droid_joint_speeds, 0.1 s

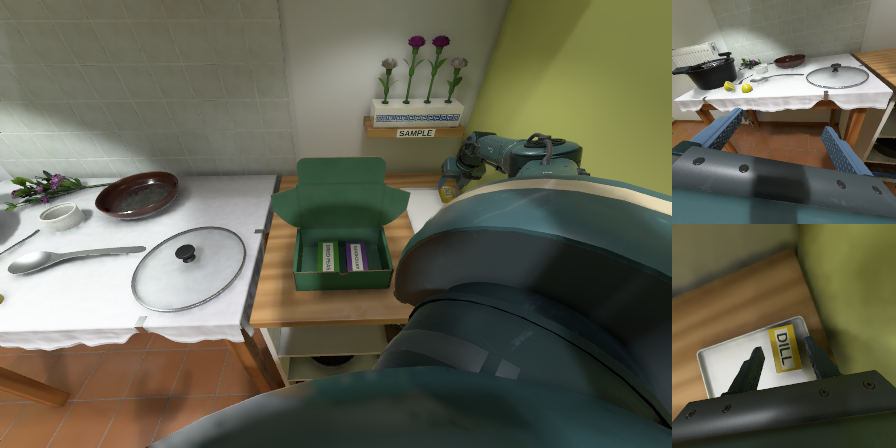R joints 33 80 -56 31 -74 46 -3, 307 -844 57, 27 -34 -90, -78 -62 0, 57. L joints -22 21 32 117 91 -56 97, 409 343 130, 83 -50 -24, -55 -75 -37, 110. Torso joints 392. Base. Head -46 43. Camera 87 -60 545, 51 -53 -68, -72 -69 0

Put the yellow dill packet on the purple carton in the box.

[0.01, -0.28, 0.05, -0.38, 0.06, -0.06, -0.26, 0.48, 0.00, 0.00, 0.00, 0.00, 0.00, 0.00, 0.00, 0.00, 0.000, 0.000, 0.000, 0.00, 0.00, 0.00]
